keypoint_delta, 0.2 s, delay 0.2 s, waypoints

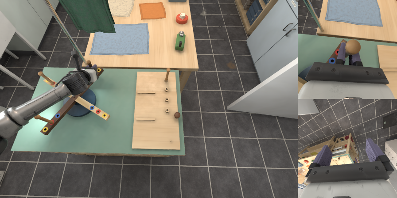R 603 260 -202, 12 99 7, -24 10 -97, 94. L -287 589 434, 8 54 84, 100 -1 -9, 13. Base. Head 2 66. Camera 738, 0 91 41, 100 0 0

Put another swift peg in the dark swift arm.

R500500500 L498505501487500501513499498 B500500500 E496498
